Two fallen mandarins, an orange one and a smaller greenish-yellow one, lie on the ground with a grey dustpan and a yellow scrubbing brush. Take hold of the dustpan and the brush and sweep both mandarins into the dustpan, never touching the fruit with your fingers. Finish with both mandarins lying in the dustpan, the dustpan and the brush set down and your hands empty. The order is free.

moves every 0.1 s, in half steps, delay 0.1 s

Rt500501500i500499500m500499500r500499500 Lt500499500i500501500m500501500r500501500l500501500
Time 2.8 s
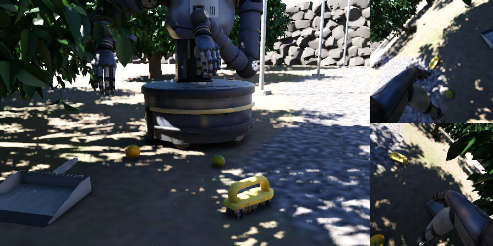C513 R433534529500600500520500402096t515488623i521606624m504606625r487607622l472604602e385479621 L512522544500600500480500598096t515512623i521394624m504394625r487393622l472396602e562521604

R493502495500494500500t500509501i500491501m500491500r500491500l500493504 L507502501t500491501i500509501m500509500r500509500l500507504e513500495
R482506487502484499500t500512501i500487501m500488500r500488500l500491505 L518508500501502497500t500488501i500513501m500512500r500512500l500508504e536498486
R470510477503470496500t500515501i500486501m500488500r500488500l501491504 L533514499500504496500t500485501i500514501m500512500r500512500e551498490
R457514468504458494500t500513500i500488500m500488500r500488500l501490504 L547518499500506496500t500487500i500512500m500512500r500512500l500507503e555502503
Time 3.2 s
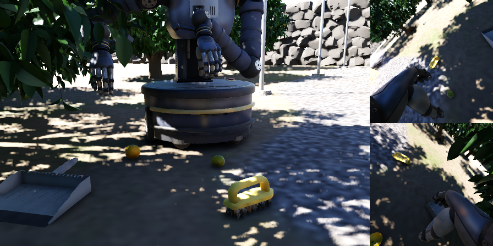C513 R431535527501600501528501404082t515498624i521594625m504596625r488596622l472597606e384476619 L515523544501600500481500598082t515502624i521406625m504404625r488403622l472403606e565521602

R448516459504452494500t500512500i500489500m500488500r500488500l500492502e475432438 L554520500502508495500t500488500i500511500m500512500r500512500l500508503
R446516456503452496500t500506500i500491500m500488500r500489500l500491501e491470439 L558522500502508495500t500494500i500504500m500511500r500511500l500512502
R449514457502452495500t500505500i500496500m500495500r500495500e501496441 L563524499501508493500t500495500i500504500m500505500r500505500l500508501
R453514461504454494500t500501500i500500499m500500499r500497500l500495500 L561524500501508493500m500500499r500503500l500505500
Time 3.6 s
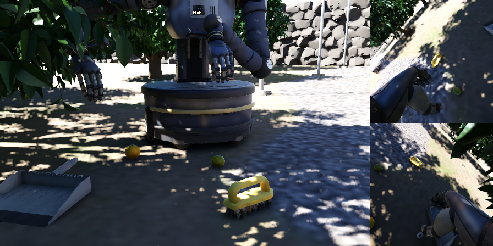C513 R420539519503600504559502419055t515511624i521581626m504582625r488582622l473585609e379464608 L527528544505600501486500599057t515489624i521417626m504418625r488418622l472415609e578521604

R458512465503458496500t500510499i500496499m500499499r500498500 L554522500502506495500t501486498i500508499m500502499
R459510469501462497500t500502500i500499500m500498500 L545518500500506496500t500497500i500502500m500502500e539500527
R460510471503464496500t500507499i500495500m500497500 L545518500500506496500t500502500i500499500e533500530
R459512467503462496500t500497500i500501500e540576446 L547520501500506496500m500500501
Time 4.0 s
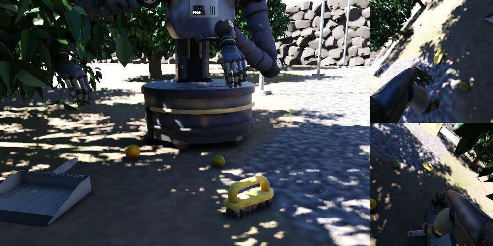C513 R410541512504600508580501440048t515516624i521579625m504580625r488580622l472582609e381467595 L538532544509600501491500600046t516482624i521422625m504420625r488419622l472417609e589521609

R457512464504458498500i500501500e556584429 L549520500500506496500
R459514465504458498500m500500501e561564413 L547518499502506495500
R466510468504464498500e554530412 L538516499502506495500
R475508477504472498500 L530512501
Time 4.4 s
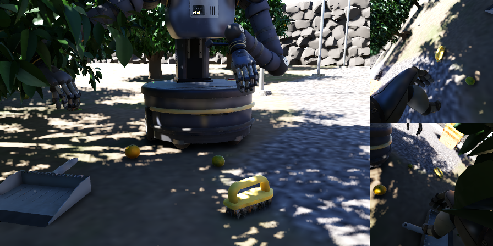C513 R401544505505599512594500467050t515514624i521579625m504579625r488580622l472582609e391482581 L548536544513599501496500600052t515486624i521420625m504419626r488419622l472417609e597520615

R486502487 L516506501499502498500
R495500496501496502500
hold
hold
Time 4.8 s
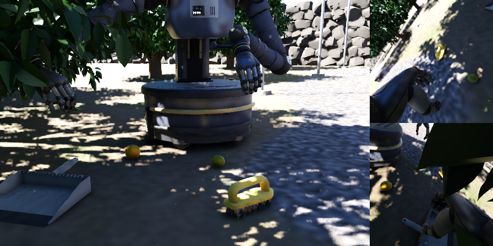C513 R399545503504599514597500476050t515514624i521579625m504579626r488580622l472582609e397482571 L551537544514599500497500600052t515486624i521420625m504419626r488419622l472417609e601519616

R500500500
R500506500e499508503 L500508500e500508500
R500520500e499522503 L500522500e500520500
R500536500e500536500 L500536500e500536500
R500546500e502544499 L500546500e499544503
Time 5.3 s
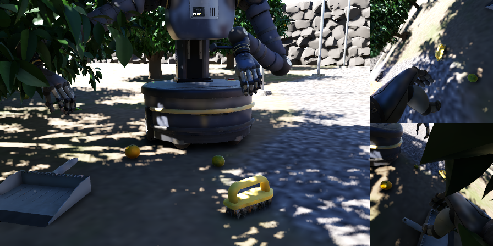C513 R399547503503599514597500476050t515514624i521579625m504579626r488580622l472582609e397485571 L551540544514599500497500600052t515486624i521420625m504419626r488419622l472417609e601521616

R500554500e505548497 L500554500e501546506
R500550500e504546498 L500550500e500542504
R500544500e500542500 L500544500e501542502
R499538498e498540501 L500540500e500542500
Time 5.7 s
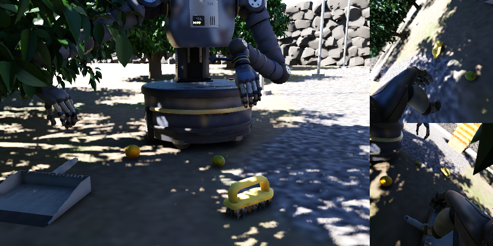C513 R399558503504599514597500476050t515514624i521579625m504579626r488580622l472582609e398494570 L551550544514599500497500600052t515486624i521420625m504419626r488419622l472417609e601530617

R499542498e500542500 L500542500e500542500
R500542500e498542501 L500540500e500542500
R500542500e499542503 L500540500e500542500
R500540500e499542503 L500542500e500542500
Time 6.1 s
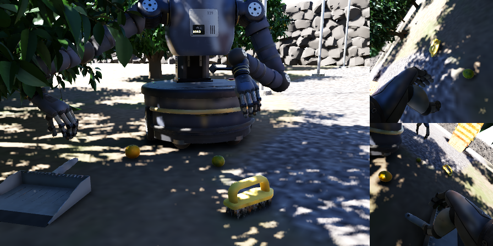C513 R399567503503599514597500476050t515514624i521579625m504579626r488580622l472582609e398503570 L551559544514599500497500600052t515486624i521420625m504419626r488419622l472417609e601539617

R500540500e499542503 L500540500e500542500
R500538500e499542503 L500538500e499542498
R500530500e496538505 L500530500e499542494
R500516500e496524505 L500518500e500528496
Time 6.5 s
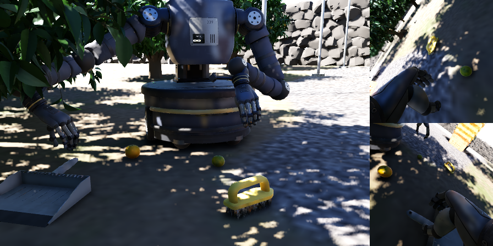C513 R399576503503599514597500475050t515514624i521579625m504579626r488580622l472582609e398512570 L551568544514599500497500600052t515486624i521420625m504419626r488419622l472417609e601548617

hold
hold
R500502500
hold
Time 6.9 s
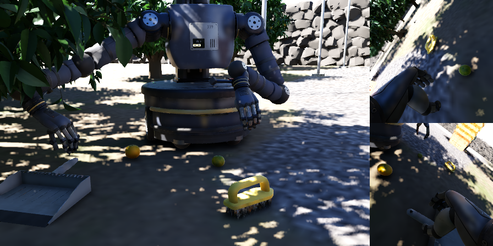C513 R399577503503599514597500475050t515514624i521579625m504579626r488580622l472582609e397515571 L551570544514599500497500600052t515486624i521420625m504419626r488419622l472417609e601552616

hold
R500516500t500505500i500495500m500494499r500495500l500495500
R500534500
R500550500t500505500i500495500m500495500r500495500l500495500
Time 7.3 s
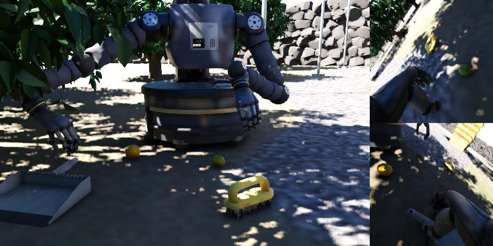C513 R399579503503599514597500476048t515515624i521578625m504578625r488579622l472580609e398516570 L551570544514599500497500600052t515486624i521420625m504419626r488419622l472417609e601552616

R497554499t500504500i500497500r500497500
R500550500t500505500i500498500m500499500
R500540500498498501500t500501500m500499500l500499500
R500524500t500505499i500497499m500497499
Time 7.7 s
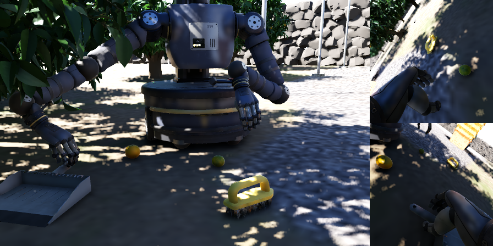C513 R399590503504599514597500475037t515521624i521573625m504573625r488573622l472575609e403519566 L551570544514599500497500600052t515486624i521420625m504419626r488419622l472417609e601552616

Rt500499500i500500501m500499500
Ri500501500
Rt500502501i500498501m500497501r500495500l500496500
Ri500495500m500496500l500495500
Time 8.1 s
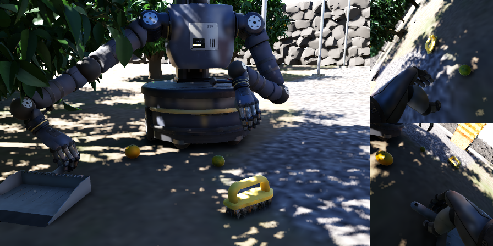C513 R399593503503599513597500476035t515522624i521572625m504572625r488573622l472575609e404519564 L551570544514599500497500600052t515486624i521420625m504419626r488419622l472417609e601552616

Rt500504500i500495500m500495500r500495500l500495500
Rt500505500i500494500m500495500r500495500l500495500
Rt500505500i500494500m500495500r500495500l500495500
Ri500494500m500495500r500494500l500495500
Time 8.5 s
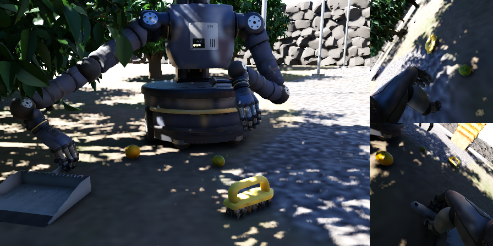C513 R399593503503599513597500476023t515527624i521565626m504565625r488566622l472568609e404519564 L551570544514599500497500600052t515486624i521420625m504419626r488419622l472417609e601552616

Rt500504500i500494500m500495500r500494500l500495500
Rt500505499i500497499m500499500r500494500l500494500
Rt501516495i500493497m500498498r500498499
Rt502526491i499490496m500496497r500496498
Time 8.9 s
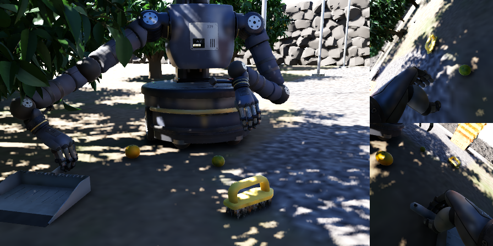C513 R399592503503599513597500476019t515528625i521561626m504562626r487561623l472561609e404519564 L551570544514599500497500600052t515486624i521420625m504419626r488419622l472417609e601552616

Rt503527490i499488496m500495498r500495498l501498500
Ri499487495m500493497r501496498
Rm500493498l501497499
hold
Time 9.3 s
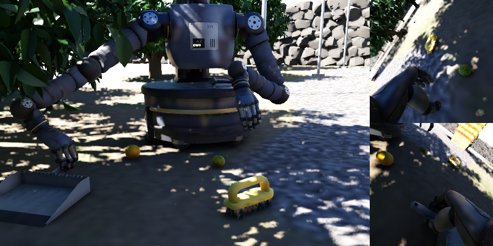C513 R399593503503599513597500477016t516530624i520562625m504562625r487562622l472561610e404519564 L551570544514599500497500600052t515486624i521420625m504419626r488419622l472417609e601552616

Rr500497499
hold
hold
Re495494498
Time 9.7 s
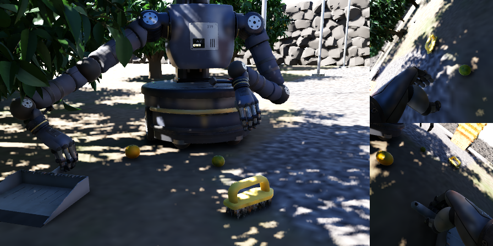C513 R399593503503599513597500477016t516530624i520562625m504562625r487561621l472560609e404519564 L551570544514599500497500600052t515486624i521420625m504419626r488419622l472417609e601552616

hold
R508500498500504500500
R524500499500510500500
R545500500500516500500t501525490l500499500e474510545
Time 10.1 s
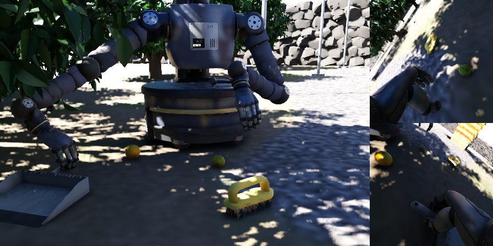C513 R400593503503599513597500475016t516530624i520562625m504562625r487561621l472559609e404519565 L551570544514599500497500600052t515486624i521420625m504419626r488419622l472417609e601552616

R566500498500522500500
R580500498500526500500
R584500498499526498500
R582498498499526498500
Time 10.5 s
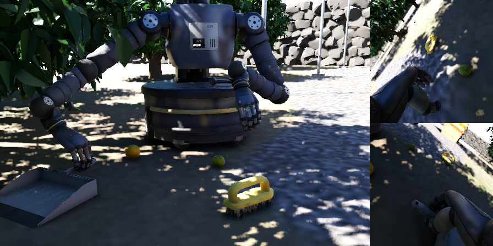C513 R414593502505599513591501459016t517531624i520562625m503561625r487560621l472559609e398521575 L551570544514599500497500600052t515486624i521420625m504419626r488419622l472417609e601552616

R584498498499526498500
R584498498501526497500t499525491i500485495l501499500
R582500498502526499500
R582500498500526500500
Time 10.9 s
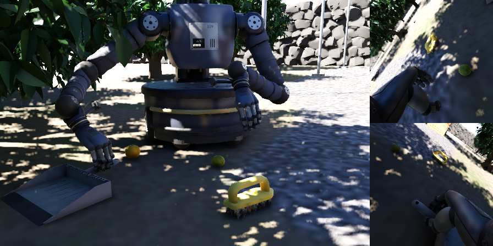C513 R432593501508599511582500443016t517531624i520563625m503561625r487560621l472558609e397523582 L551570544514599500497500600052t515486624i521420625m504419626r488419622l472417609e601552616

R582498498500526500500
R582500498500526500500
R582500498500526500500
R582500498500526500500
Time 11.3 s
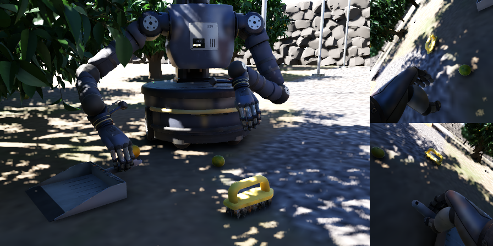C513 R450593501510599509569500428016t517531624i520563625m503561625r487560621l473558609e398526583 L551570544514599500497500600052t515486624i521420625m504419626r488419622l472417609e601552616

R582500498500528500500t498525490
R582500498500528500500
R585500499502526499500
R584500498502526499500
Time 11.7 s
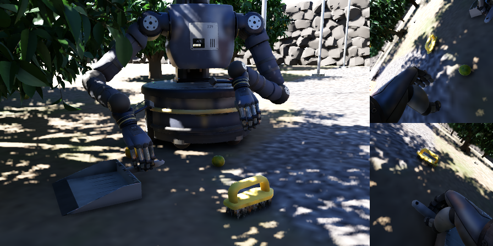C513 R467593500511599507554500416016t516531624i520562625m503561625r487560621l473558609e404532583 L551570544514599500497500600052t515486624i521420625m504419626r488419622l472417609e601552616

R582500498500526500500
R582500498500526500500
R582500498500528500500
R581500497500528500500
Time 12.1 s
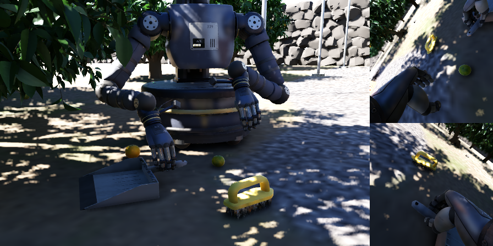C513 R485592499513599505537500407016t515531624i520562625m503562625r487561621l473559609e417542582 L551570544514599500497500600052t515486624i521420625m504419626r488419622l472417609e601552616

R582500498500526500500
R582500498500526500500
R582500498500528500500
R582500498500528500500e583516487
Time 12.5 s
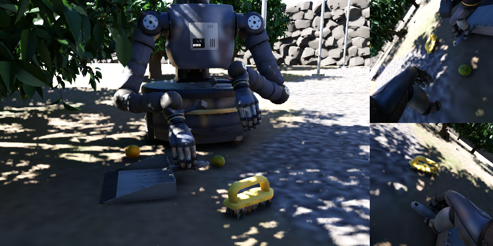C513 R503592499514599502518499402016t515530624i520562625m503562625r487561621l473560609e435551582 L551570544514599500497500600052t515486624i521420625m504419626r488419622l472417609e601552616

R582500498500526500500e567502473
R571500498500524500500e552494465
R555500499500518500500e537492467
R536500500500512500500e522494477
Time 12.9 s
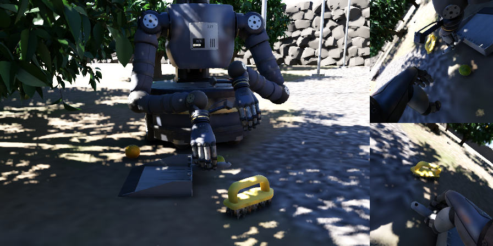C513 R519592498514599499500499400016t514530624i520561625m503562625r487561621l473560609e450552577 L551570544514599500497500600052t515486624i521420625m504419626r488419622l472417609e601552616

Rt500525491i500487496m501494497l500497499
hold
hold
hold
hold
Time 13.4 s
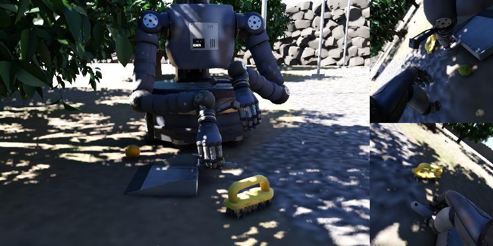C513 R522592498514599499496499400016t515530624i521561625m504562625r487561621l473559609e453552574 L551570544514599500497500600052t515486624i521420625m504419626r488419622l472417609e601552616

Rt500513496i500493498m500497499r500499500l500499500
Rt499500500i500499500m500500501r500501500l500501500
Rt500499500i500501500m500502500r500502500l500502500
Rt500498500i500503500m500503500r500503500l500503500
Rt500497500i500504500m500504500r500504500l500504500
Rt500493500i500508500m500508500r500508500l500511500
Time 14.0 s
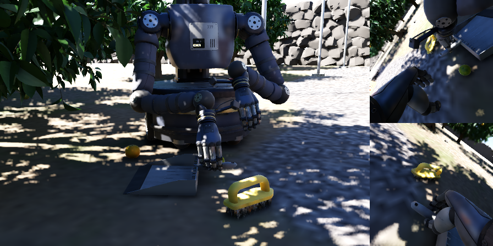C513 R522592498514599499496499400022t515527624i521564626m504564625r487564622l473562609e453552574 L551570544514599500497500600052t515486624i521420625m504419626r488419622l472417609e601552616

Rt500492500i500510500m500509500r500510500l500514500
hold
hold
Rt500499500
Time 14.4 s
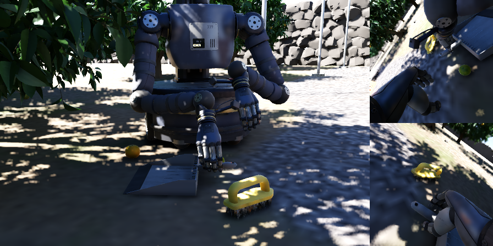C513 R522592498514599499496499400040t515519624i521574626m504574626r487574622l473576609e453552574 L551570544514599500497500600052t515486624i521420625m504419626r488419622l472417609e601552616

Rm500501500
hold
R500492500 L498500496
R500478500 L497500490
R500456500 L492500479500502500500
R500432500 L487498471500504500500
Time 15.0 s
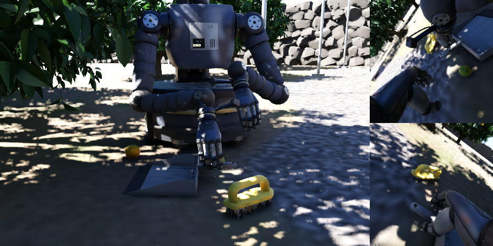C513 R522589498514599499496499400041t515519624i521575626m504575626r487574622l473577609e453551574 L550571542514599500497500600052t515486624i521420625m504419626r488419622l472417609e601552616

R505422488498496501500t500494500i500506500m500506500r500506500l500506500 L483500462500504500500
R514426466496488502500 L479500450500504500500
R524446441493478504500r500505500 L478500444500506500500
R532474421487468505500e510462441 L477500442498506501500
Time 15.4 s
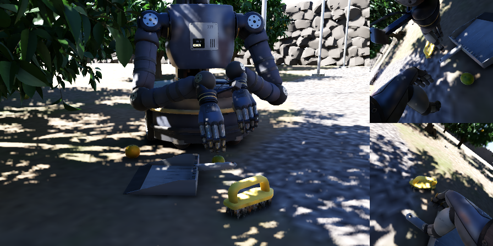C513 R524574493513599498502497400051t515514624i521580626m504580626r487580622l473582609e454549568 L546570533514599500501500600052t515486624i521420625m504419626r488419622l472417609e596552609

R536496412484464504500e511460443 L477502447498506501500
R536502408484464504500e517458446 L482500455
R539502408483464502500e526456449 L485500467500504500500
R538502407481464503500e530452449 L490500476
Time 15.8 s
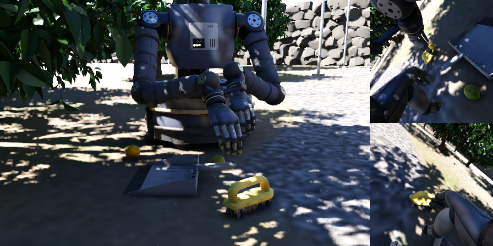C513 R531572474511599490528488405052t515513624i521580626m504580626r487581622l473583609e457540556 L542571522514599499504500600052t515486624i521420625m504419626r488419622l472417609e592550600

R536504412482464500500 L493500486
R533504416484466499500
R527504430486472498500
R519502450488480499500
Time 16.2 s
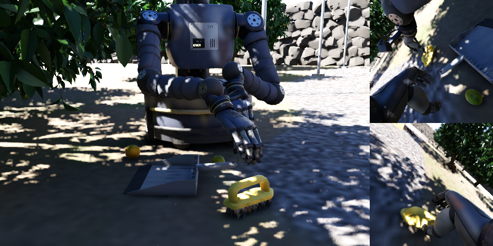C513 R539573455514597482551478417052t515513624i521580626m504581626r487581622l473583609e465529545 L541571520514599499505500600052t515486624i521420625m504419626r488419622l472417609e590549598

R510502470493490499500
R504500487
hold
hold
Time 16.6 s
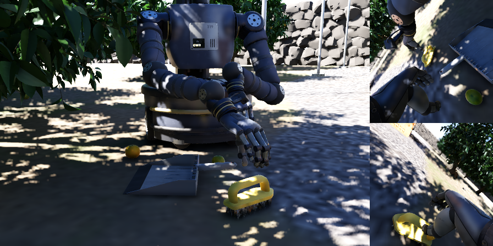C513 R541573450515597479556474422052t515513624i521580626m504581626r487581622l473583609e471523541 L541571520514599499505500600052t515486624i521420625m504419626r488419622l472417609e590549598

hold
R497512504t501504500i500499500m500499500r500497500l500497500
R495524507t501509499i500496499m500498499r500496500l500496500
R493542508t500502500i500499500m500499500
R495550507t500506500i500496500m500497500
